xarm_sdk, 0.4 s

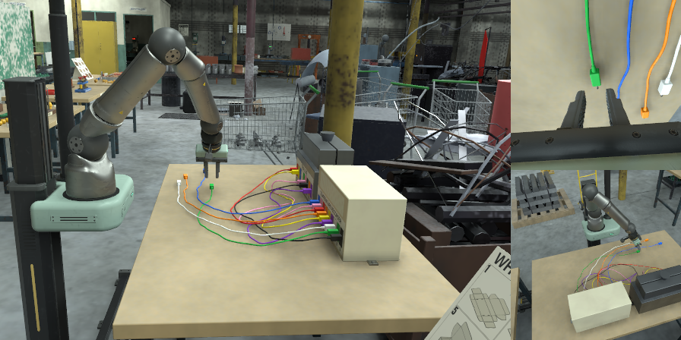R 409 247 57, 1 39 -92, -100 3 0, 28. Base. Camera 408 -1395 533, 9 96 -27, 100 -9 3
arm.set_servo_cartesian([408.5, 246.5, 56.7, -179.9, 23.1, -91.5])
arm.set_gripper_position(214)
base.move(0.0, 0.0, 0.0)

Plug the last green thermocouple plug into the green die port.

arm.set_servo_cartesian([408.7, 246.3, 23.6, -179.9, 23.1, -89.0])
base.move(0.0, 0.2, 0.0)
